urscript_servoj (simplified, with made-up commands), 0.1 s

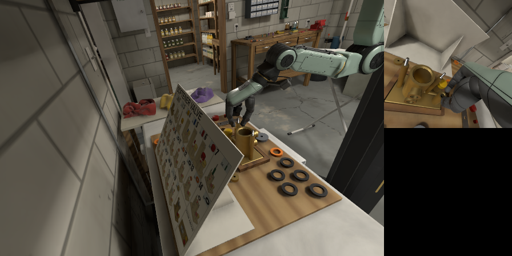R joints -24 -10 117 -10 -68 14, 485 163 102, 5 0 -100, 98 17 5, 7, tips 19 38 149, 21 75 151, 8 53 87, -13 48 79. Torso joints 806. Base. Camera 499 752 476, 24 -80 -55, -97 -20 -13
servoj([-0.4148, -0.1818, 2.0444, -0.1678, -1.1863, 0.2458])
rq_move(241)
set_thumb([0.019, 0.038, 0.149])
set_index([0.021, 0.075, 0.151])
set_middle([0.008, 0.053, 0.087])
set_ring([-0.013, 0.048, 0.079])
set_torso([0.806])
set_base([0.000, 0.000, 0.0000])

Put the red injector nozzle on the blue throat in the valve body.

servoj([-0.4148, -0.1764, 2.0722, -0.1657, -1.2184, 0.2400])
rq_move(240)
set_index([0.021, 0.074, 0.151])
set_middle([0.008, 0.053, 0.089])
set_ring([-0.013, 0.048, 0.080])
set_base([0.000, 0.000, -0.0002])
